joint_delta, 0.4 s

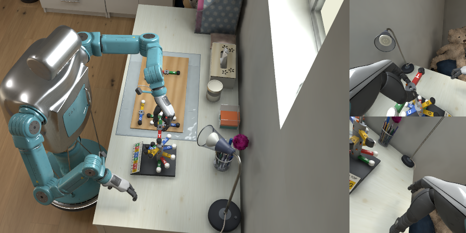R joints 29 27 -8 128 23 -103 22, 492 -263 118, 0 0 -100, 100 0 0, 96, tips 15 -12 123, 21 106 124, 4 106 125. L joints 100 26 -70 95 73 -70 63, 565 -8 306, -11 -41 -91, -97 26 0, 13, tips 15 -27 124, 15 -66 125, 7 -44 63. Torso joints 236. Base. Camera 877 -816 1630, -17 54 -82, 94 34 3

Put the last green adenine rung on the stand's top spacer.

L477507492514479516506487t501480494i503518494m500500500 B500500500
